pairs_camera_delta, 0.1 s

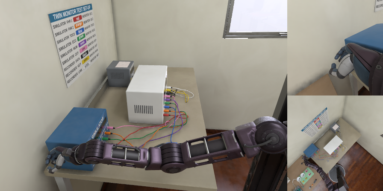R -341 253 691, -72 69 -6, -52 -48 70, 7, tips 14 25 90, 15 53 92, 5 37 62, -9 34 56, -18 32 50. Base. Camera 666, -4 -87 -49

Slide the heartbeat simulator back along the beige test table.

position x=-7 y=+19 z=+19 rotation rx=+0.9 ry=+0.7 rz=-1.4 thumb thumb_x=+0 thumb_y=+0 thumb_z=+0 index index_x=+0 index_y=+0 index_z=+0 middle middle_x=+0 middle_y=+0 middle_z=+0 ring ring_x=+0 ring_y=+0 ring_z=+0 little little_x=+0 little_y=+0 little_z=+0 | base forward=+0 left=+0 turn_left=+0.0
